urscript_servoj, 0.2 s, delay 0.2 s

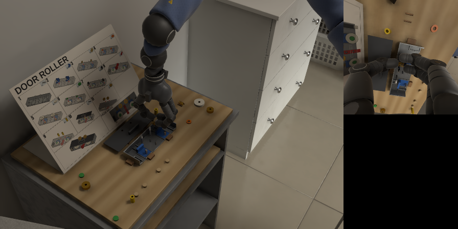R joints 13 119 -43 118 -53 12 -7, 398 -747 60, 0 0 -100, -43 90 0, 6, tips 0 -17 159, 15 5 159, -15 17 161. Torso joints 626. Base. Camera 956 56 1023, -44 -57 -69, -79 61 0
servoj([0.2334, 2.0800, -0.7517, 2.0649, -0.9250, 0.2159, -0.1280])
rq_move(246)
set_thumb([0.000, -0.017, 0.159])
set_index([0.015, 0.005, 0.159])
set_middle([-0.015, 0.017, 0.161])
set_torso([0.626])
set_base([0.000, 0.000, 0.0000])

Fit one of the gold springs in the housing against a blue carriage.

servoj([0.2351, 2.0789, -0.7574, 2.0653, -0.9207, 0.2132, -0.1301])
rq_move(255)
set_thumb([0.000, -0.014, 0.157])
set_middle([-0.015, 0.013, 0.159])
set_base([0.000, 0.000, 0.0002])
